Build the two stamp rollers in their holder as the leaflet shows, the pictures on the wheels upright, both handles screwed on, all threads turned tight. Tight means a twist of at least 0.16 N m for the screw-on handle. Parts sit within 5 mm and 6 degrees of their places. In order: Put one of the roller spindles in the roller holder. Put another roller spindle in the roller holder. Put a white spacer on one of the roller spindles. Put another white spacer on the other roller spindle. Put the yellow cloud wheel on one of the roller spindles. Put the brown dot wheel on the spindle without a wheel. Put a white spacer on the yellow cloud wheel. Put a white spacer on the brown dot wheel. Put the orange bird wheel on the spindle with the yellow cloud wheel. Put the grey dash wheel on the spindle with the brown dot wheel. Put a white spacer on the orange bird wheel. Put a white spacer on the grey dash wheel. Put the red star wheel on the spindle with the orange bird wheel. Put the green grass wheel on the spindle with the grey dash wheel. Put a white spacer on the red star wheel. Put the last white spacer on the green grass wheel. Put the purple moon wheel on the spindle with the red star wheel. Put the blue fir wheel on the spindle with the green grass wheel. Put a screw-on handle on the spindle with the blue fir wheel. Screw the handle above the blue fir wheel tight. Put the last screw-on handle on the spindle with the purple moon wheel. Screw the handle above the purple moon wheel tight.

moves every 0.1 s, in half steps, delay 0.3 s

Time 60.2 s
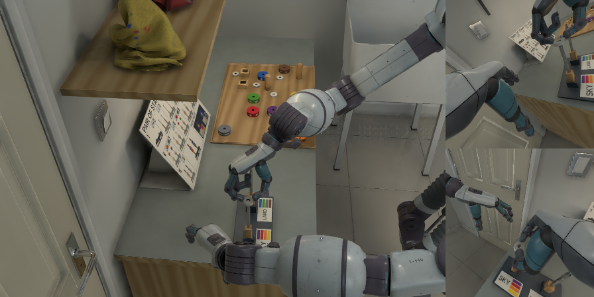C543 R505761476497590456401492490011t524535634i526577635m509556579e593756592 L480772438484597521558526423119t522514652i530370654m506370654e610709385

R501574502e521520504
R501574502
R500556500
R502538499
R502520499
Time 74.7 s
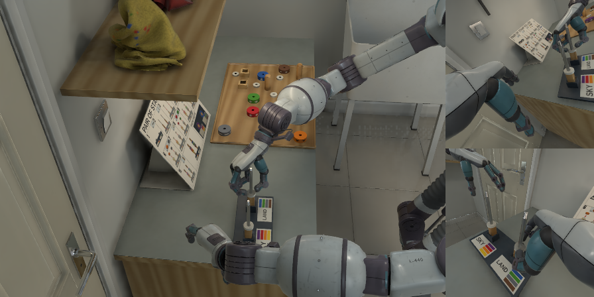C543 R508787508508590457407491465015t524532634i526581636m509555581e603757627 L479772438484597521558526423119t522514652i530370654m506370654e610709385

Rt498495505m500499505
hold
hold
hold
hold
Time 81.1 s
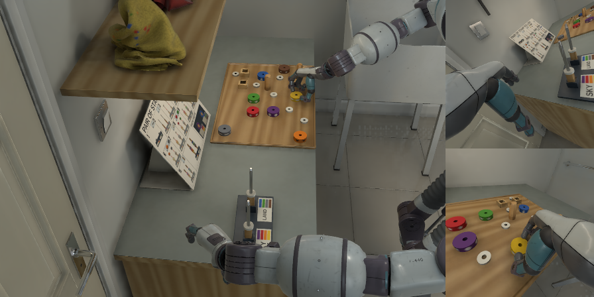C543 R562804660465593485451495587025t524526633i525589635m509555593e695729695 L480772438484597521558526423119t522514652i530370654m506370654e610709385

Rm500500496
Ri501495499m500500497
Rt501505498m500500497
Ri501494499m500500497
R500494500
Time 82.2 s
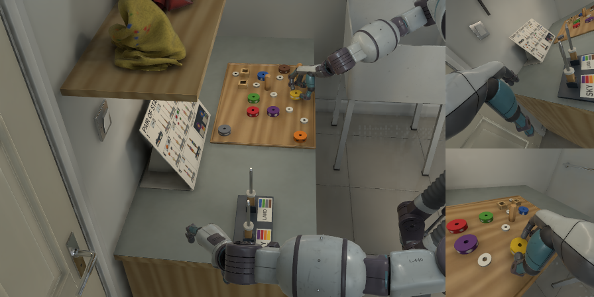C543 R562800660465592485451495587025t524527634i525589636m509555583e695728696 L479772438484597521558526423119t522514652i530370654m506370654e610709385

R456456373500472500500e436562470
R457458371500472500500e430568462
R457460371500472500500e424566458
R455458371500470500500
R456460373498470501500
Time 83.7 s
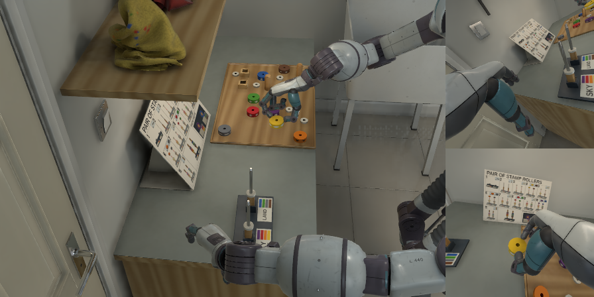C543 R533766572482593468408495538023t524528634i525587636m509556579e637758663 L480772438485597521558526423119t522514652i530370654m506370654e610709385

R455462371498472501500e409486417
R455464371498470501500e414480412
R454472370498470501500e420478412
R454478370498470501500e426476410
R454488368498470501500e433476407
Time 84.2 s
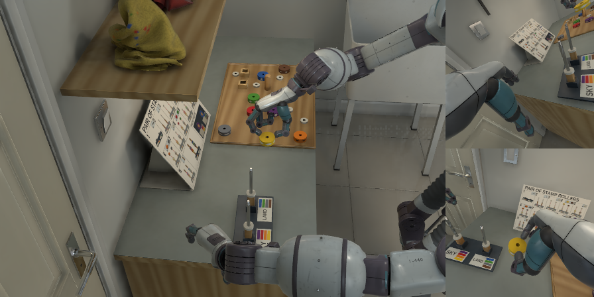C543 R522756539490593464401495514023t524528634i525587636m509556579e611757642 L479772438484597521558526423119t522514652i530370654m506370654e610709385

R453496366498472501500e440474404
R454506370498474501500e449474404
R457516377498476501500e460478408
R464520398496480502500e470484424
R473518429496486502500
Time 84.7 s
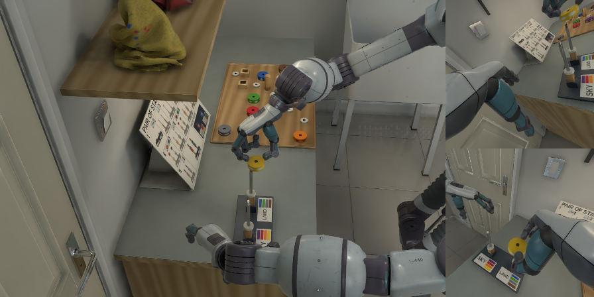C543 R511751505501593463401496487023t524528634i525587636m509556579e592750618 L479772438484597521558526423119t522514652i530370654m506370654e610709385

R485512463496492502500
R493506488
hold
Rt500505498i501493497
Rt500503499i501495498
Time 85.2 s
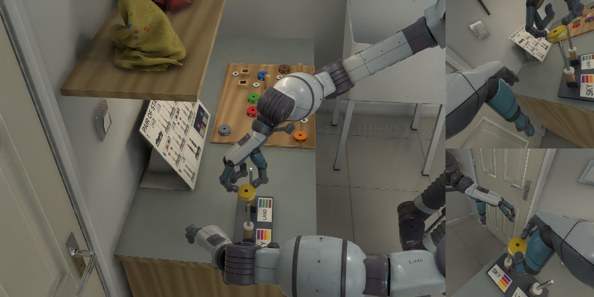C543 R503754481507593464404496471023t524528634i525587636m509556579e584745601 L479772437485597521558526423119t522514652i530370654m506370654e610709385

hold
Rm500500501
hold
hold
R500504485
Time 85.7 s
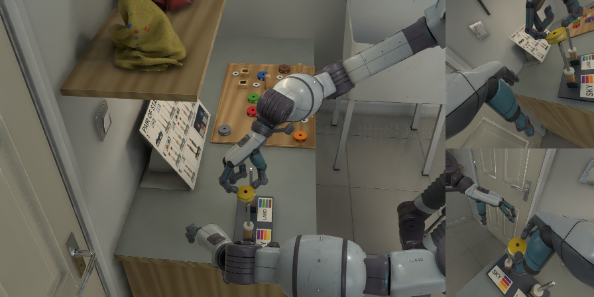C543 R503755481507592463404495471023t524528634i525587636m509556579e585745601 L480772438484597521558526423119t522514652i530370654m506370654e610709385

R502508469
R503512471
R500516485
R500522496
R502526499
R501540502
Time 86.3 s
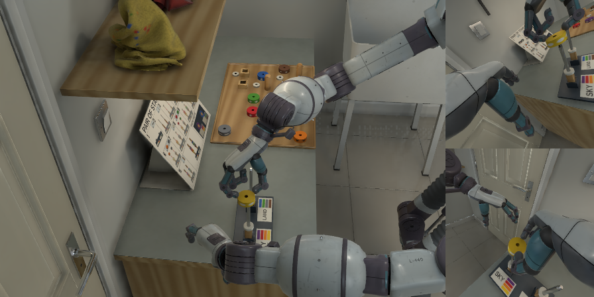C543 R503756477507592462404495471023t524528634i525587636m509556580e585746597 L480772438484597521558526423119t522514652i530370654m506370654e610709385

R500560500
R502584499t500504499i501494499
R501596497t499503499i500495501m500500501e522530502
R497574499t500503499i500497500m500499502
R499562503t500503499i500497499
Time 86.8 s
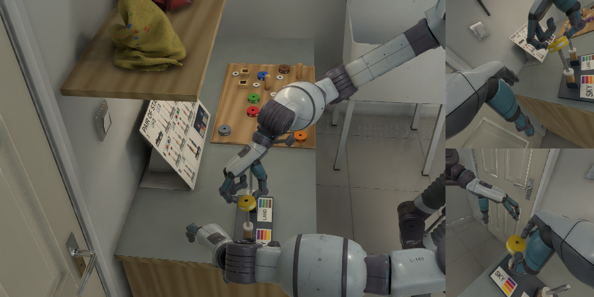C543 R503762477506592462404494471023t525527634i526587634m509556579e587748597 L480771438484597521558526423119t522514652i530370654m506370654e610709386

R503554503i500497499m500500499
R503536501t500499501i500500501m500499512
R500518500t500502501i500498502
Rt499504501i500497501
Ri501496501
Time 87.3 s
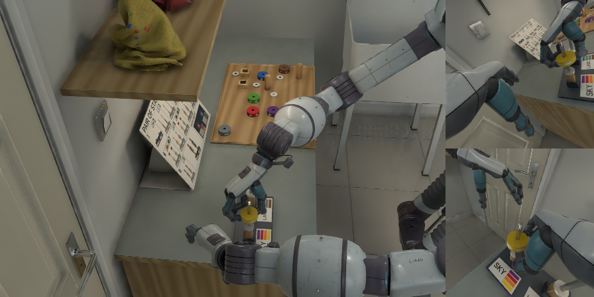C543 R504782477507592463404496471013t525533632i526579633m509555581e592755597 L480772438484597521558526423119t522514652i530370654m506370654e610709385

Rt500504500i501495500
R500500500t500503500i500495500
Rt500503500i500495500
Rt500497500i499508500
R500498500t500492501i498513500
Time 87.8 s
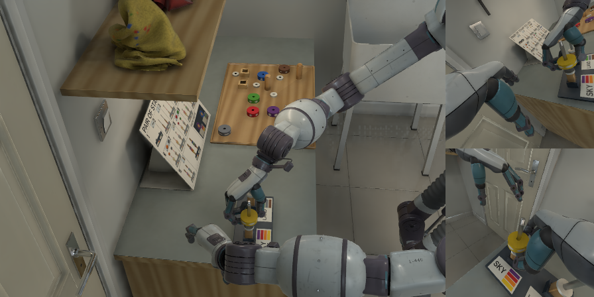C543 R504784477507592463404495471007t524537633i527576636m509554593e593756597 L479772438484597521558526423119t522514652i530370654m506370654e610709385

R500498500t500489501i498514500
Rt500489500i498513499
Rt499489505i498511505
Rt499492505i498509505
Rt499495504
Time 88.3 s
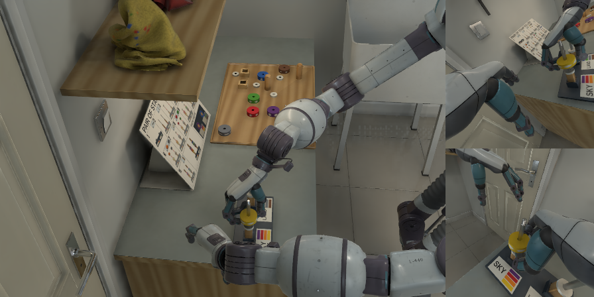C543 R504784477507592463404495471016t524532634i525584636m509554593e593756597 L479772438484597521558526423119t522514652i530370654m506370654e610709385

Rt499498502
hold
hold
R499486503t501500500
R498462510
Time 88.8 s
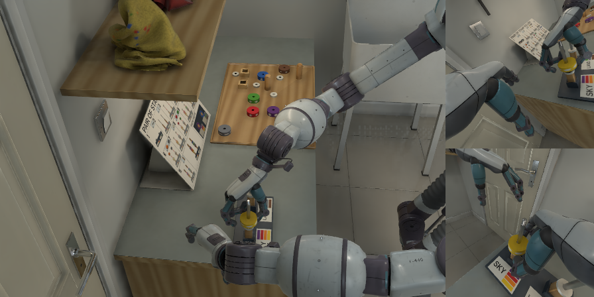C543 R504784477507592463404495471034t523520639i523596640m509554593e593756597 L479772438484597521558526423119t522514652i530370654m506370654e610709385

R499432529e484476528
R503410555502502499500e481470549
R510400580e487472568
R519406598499502498500e498480583
R523420612499504498500e509484594
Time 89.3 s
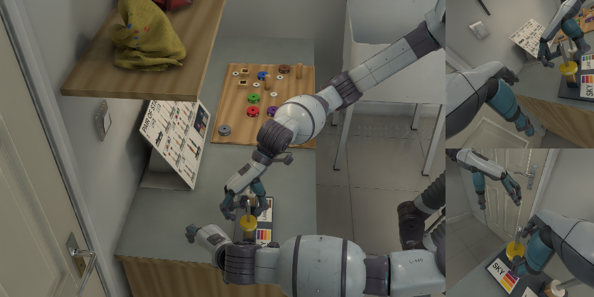C543 R503777479506592462404495471034t523521639i523596640m509554593e592754599 L479772437484597521558526423119t522514652i530370654m506370654e610709385

R527434621e518484601
R528448629502502499500
R530460635501504497500
R531474637501504497500
R529482637501504497500
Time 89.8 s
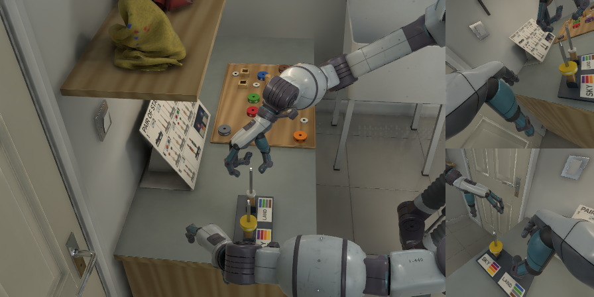C543 R508755504505592462403495475034t523520639i523596640m509554593e592749620 L479772438484597521558526423119t522514652i530370654m506370654e610709385

R530492639e561484611
R531496641501504497500e570482612
R531500641e578480608
R530502639499504498500e584478602
R530504639
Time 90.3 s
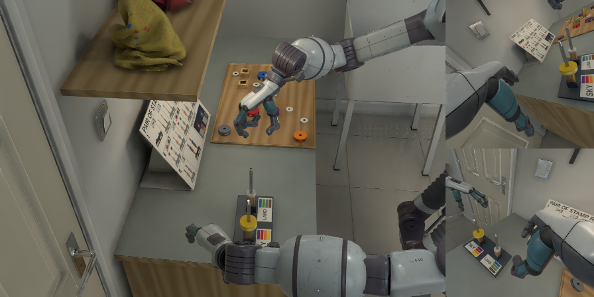C543 R515748538503593462403495478034t523520639i523596640m509554593e605747647 L480772438484597521558526423119t522514652i530370654m506370654e610709385

R531506641501504497500
R530508639501504497500
R530512639499504498500
R529518637500504500500
R529524637500504500500
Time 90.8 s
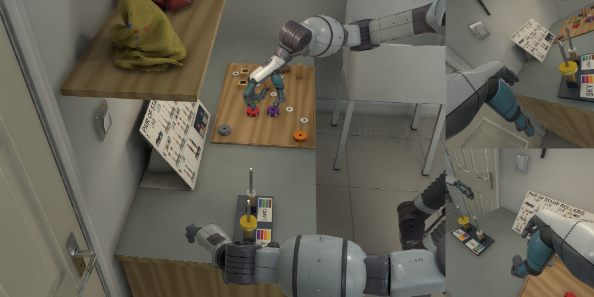C543 R523749573502593462402495481034t523520639i523596640m509554593e626741673 L480772438484597521558526423119t522514652i530370654m506370654e610709385

R528528636
R528532636499504498500
R528536634
R529540631500504500500e581434544
R529544631502504499500
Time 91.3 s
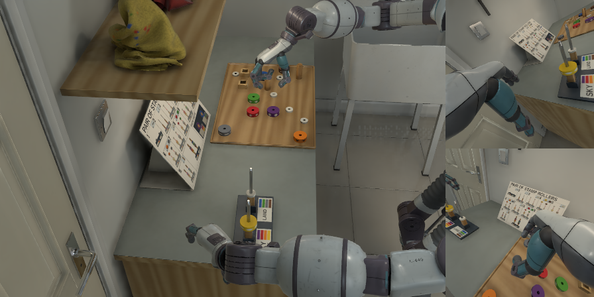C543 R530753608501593462401495485034t523520639i523596640m509554593e652730691 L480772438484597521558526423119t522514652i530370654m506370654e610709385

R529546631502506499500
R528548629
R529548631500504500500
R529548631500504500500
R529548631500506500500
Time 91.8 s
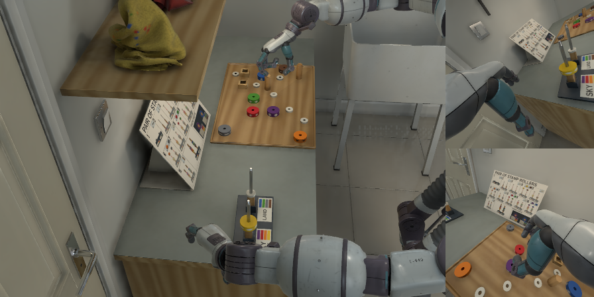C543 R537763642500593463401495488034t523520639i523596640m509554593e672714702 L480772438484597521558526423119t522514652i530370654m506370654e610709385

R528550629
R528548629501504497500
R528548629501504497500
R528546629502504499500
R527546627500504500500
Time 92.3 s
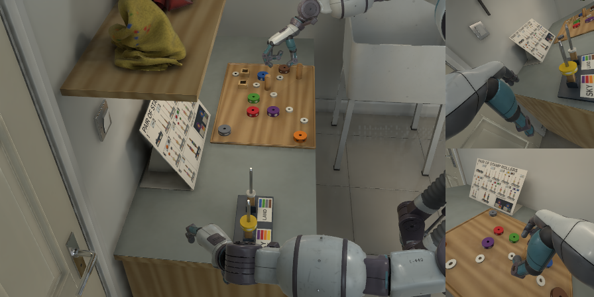C543 R544775675498593462400495492034t523520639i523596640m509554593e682705705 L480772438484597521558526423119t522514652i530370654m506370654e610709385

R527546621500504500500e494532490
R521538602502504499500
R515526572
R507516538
R502506514
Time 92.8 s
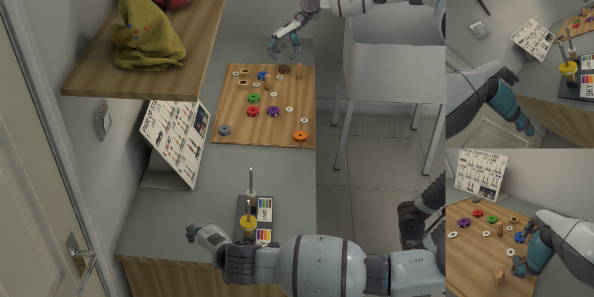C543 R552787708497592461400495495034t523520639i523596640m509554593e684711703 L480772438484597521558526423119t522514652i530370654m506370654e610709385

hold
hold
hold
hold
hold
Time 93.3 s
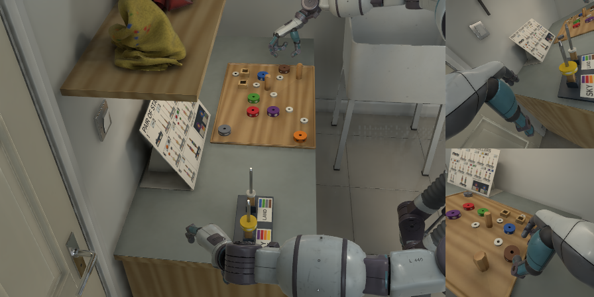C543 R553791718497593462400495496034t523520639i523596640m509554593e682715702 L479772438484597521558526423119t522514652i530370654m506370654e610709386

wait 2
R502518488
R500538480
R501554476
R499552481
R499544487500502500500
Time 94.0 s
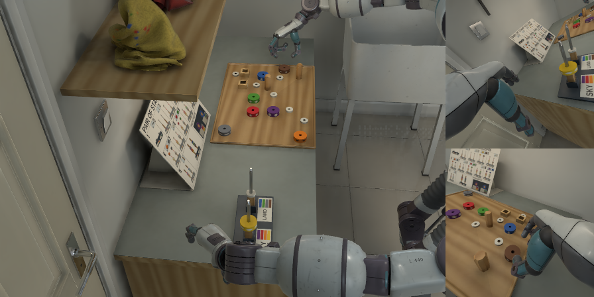C543 R554793717497593463400495496034t523520639i523596640m509554593e682715702 L480772438484597521558526423119t522514652i530370654m506370654e610709386

R500532494
R499516498
R500506500
hold
hold
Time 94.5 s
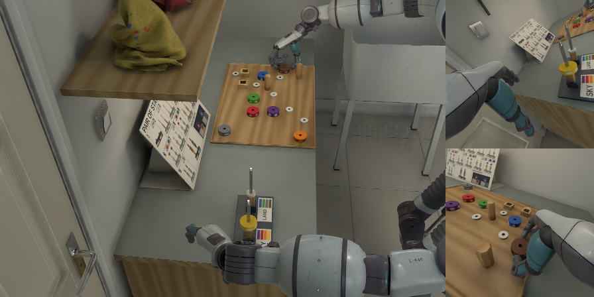C543 R554804713497593462400495497034t523520639i523596640m509554593e681722699 L479772438484597521558526423119t522514652i530370654m506370654e610709386

Rt501503494i501496495
Rt501505494i502495495
Ri501495496
Rt500503498i501496498
Ri500496500
Rt500502500i501495500
Ri500499500
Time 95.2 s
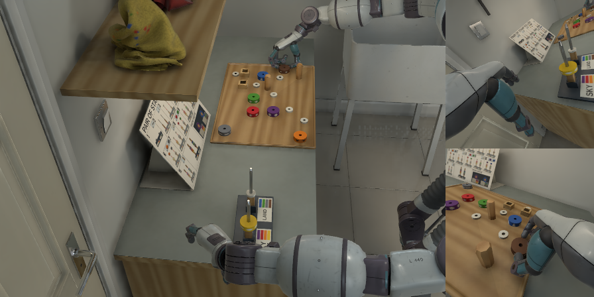C543 R554804713497593463400495497027t524525634i525591636m509554593e681723699 L480772438484597521558526423119t522514652i530370654m506370654e610709386

R500502500i500499499
Rt500504499i500497499m500500497
Rm500500496
Rt500504499
Rm500500497
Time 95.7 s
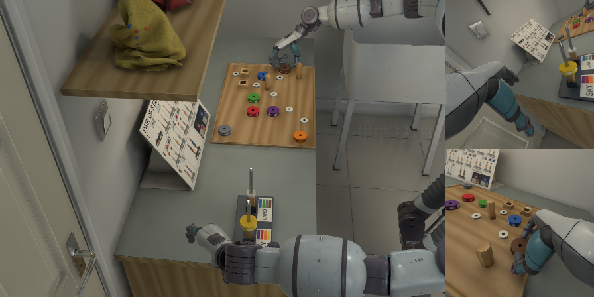C543 R554804713497593463400495497024t524526633i525588635m509554593e681723699 L480772438484597521558526423119t522514652i530370654m506370654e610709386

Rm500500497
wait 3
R500494500
R500478500
R497458493e508468514
R494436481500498500500t500504499i501495498m500501499e512452519
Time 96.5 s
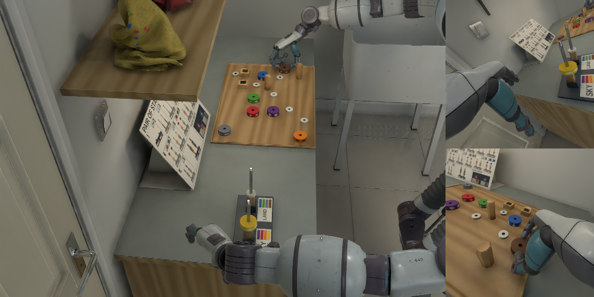C543 R554804713497593463400495497023t524527634i525588635m509554587e681723699 L480772438484597521558526423119t522514652i530370654m506370654e610709386

R489432448500496500500t500505499i501494498m500501497e513446521
R478440410500494500500m500500497e509454516
R471456378500494500500t500506498i501493498m500500497e500468511
R466460367498494501500t501507498m500500497e492482506
R465462365498494501500t501508498i501492498
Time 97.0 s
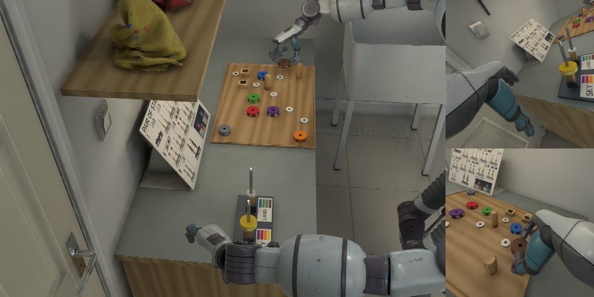C543 R552793709497593463400495496023t524527633i525588635m509555586e684714702 L479771438484597521558526423119t522514652i530370654m506370654e610709385

R468464366498492501500i501491497
R468464366498492501500t500509497m500501498
R468466366498492501500
R465466365500494500500
R465468365500494500500
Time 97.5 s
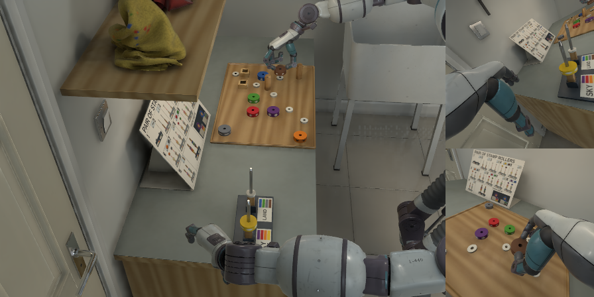C543 R544783676499593463401495490023t524528634i525588636m509555581e681710704 L479772438485597521558526423119t522514652i530370654m506370654e610709385

R467470364498494501500
R467472364498492501500
R465472365498492501500e432554466
R465474365500492500500
R466476362500494500500
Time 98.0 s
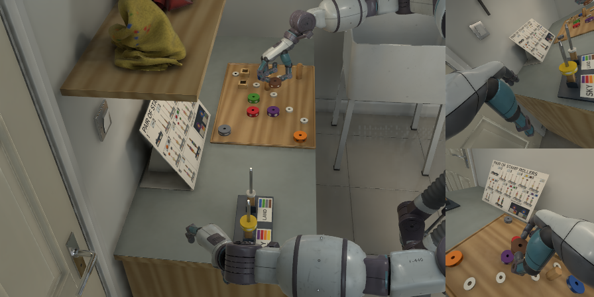C543 R536774642502593463401496485024t524528634i525588636m509556580e670720699 L479772438485597521558526423119t522514652i530370654m506370654e610709385

R466480362500494500500
R466478362499494503500
R465478365501492502500
R467480364500492500500t501506498i501493498m500500499
R466478362500494500500i501494498
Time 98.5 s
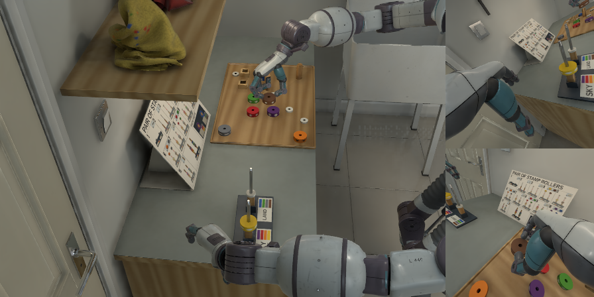C543 R528768607504593463402496479024t524528634i525588636m509556580e651735688 L480772438485597521558526423119t522514652i530370654m506370654e610709386

R466480362500494500500t501505498i501495498
R466478362501494502500i501494498e407522417
R465480365499494503500t500506498i501493497
R467480364499494503500t500507498i501492497
R467480364500494500500t500508498i501491497
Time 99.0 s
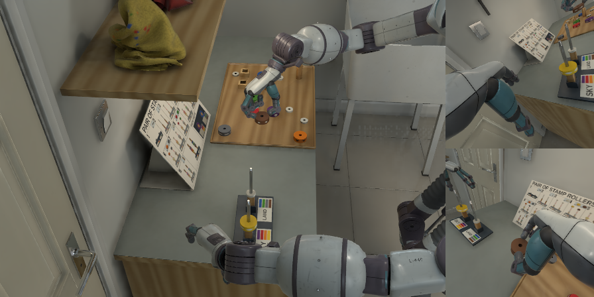C543 R519763572507593463404496473024t524528634i525588636m509556579e627746669 L479772438485597521558526423119t522514652i530370654m506370654e610709385

R466478362500494500500t500509498
R465478365501494502500
R468482370499494503500e431490403
R475484393499494503500t501509497
R483488427
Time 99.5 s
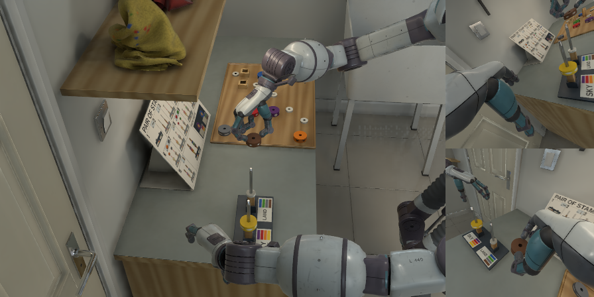C543 R511758537509593463406496467024t524528634i525588636m509556579e605749645 L479772438484597521558526423119t522514652i530370654m506370654e610709385

R490494461
R496498484500500500500
Rt500506498i501493498
Rt500504498i501495498
hold
